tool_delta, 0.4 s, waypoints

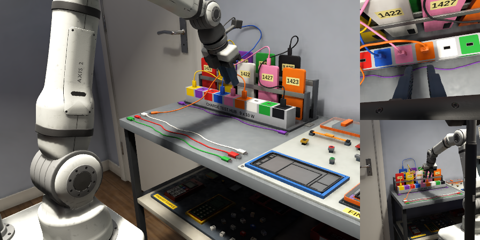R 140 244 1016, 34 89 30, 58 5 -81, 22. Base. Camera 1152, -2 34 94, 100 7 0

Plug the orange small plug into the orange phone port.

R465431495504454523500 B500500500
